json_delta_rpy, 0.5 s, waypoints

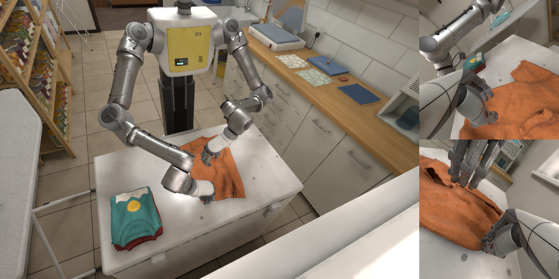R 718 -156 27, 1 3 -100, 22 98 3, 0, tips 17 42 135, 26 53 135, 7 52 135, -11 51 132. L 590 -67 100, 1 -3 -100, -13 99 -3, 33, tips 14 -26 134, 25 -75 135, 6 -75 135, -11 -76 131. Base. Camera 1050 -355 829, -58 33 -74, 41 91 9

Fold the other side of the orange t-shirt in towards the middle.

{"right": {"position": {"x": -0.1, "y": -0.1, "z": -2.7}, "rotation": {"roll": 0.1, "pitch": 0.1, "yaw": 0.0}, "thumb": {"thumb_x": 6.6, "thumb_y": 45.7, "thumb_z": -27.0}, "index": {"index_x": -8.5, "index_y": -25.1, "index_z": -13.7}, "middle": {"middle_x": -1.6, "middle_y": -12.8, "middle_z": -7.4}, "ring": {"ring_x": 0.0, "ring_y": -0.1, "ring_z": 0.0}}, "left": {"position": {"x": -75.8, "y": -65.7, "z": -0.3}, "rotation": {"roll": -0.3, "pitch": 0.3, "yaw": -2.1}, "thumb": {"thumb_x": 0.4, "thumb_y": 0.2, "thumb_z": 0.0}, "index": {"index_x": 0.5, "index_y": -0.7, "index_z": 0.1}, "middle": {"middle_x": 0.0, "middle_y": 0.1, "middle_z": 0.0}, "ring": {"ring_x": 0.0, "ring_y": -0.1, "ring_z": 0.0}}, "base": {"forward": 0.1, "left": 0.0, "turn_left": 0.0}}
